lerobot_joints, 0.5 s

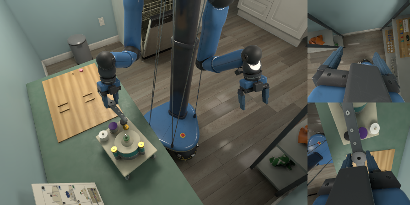R joints -15 17 110 -1 -113 -52, 537 -96 207, 24 5 -97, 89 -41 20, 43. L joints 58 -9 145 0 -109 -18, 254 497 237, 24 40 -88, 66 -73 -15, 94. Torso joints 809. Base. Camera 936 401 930, -53 -34 -78, -50 87 -4
{"right_j1.pos": -15.0, "right_j2.pos": 17.4, "right_j3.pos": 110.3, "right_j4.pos": -0.7, "right_j5.pos": -113.4, "right_j6.pos": -51.8, "right_grip.pos": 46, "left_j1.pos": 58.1, "left_j2.pos": -8.8, "left_j3.pos": 145.4, "left_j4.pos": -0.2, "left_j5.pos": -108.7, "left_j6.pos": -18.1, "left_grip.pos": 100, "t1.pos": 809.2, "forward.pos": 0.0, "left.pos": 0.0, "turn_left.pos": 0.0}

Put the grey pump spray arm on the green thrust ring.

{"right_j1.pos": -23.6, "right_j2.pos": 38.8, "right_j3.pos": 80.6, "right_j4.pos": -0.6, "right_j5.pos": -112.2, "right_j6.pos": -45.2, "right_grip.pos": 34, "left_j1.pos": 58.1, "left_j2.pos": -8.8, "left_j3.pos": 145.4, "left_j4.pos": -0.2, "left_j5.pos": -108.7, "left_j6.pos": -18.1, "left_grip.pos": 100, "t1.pos": 809.3, "forward.pos": 0.1, "left.pos": -0.1, "turn_left.pos": 0.0}
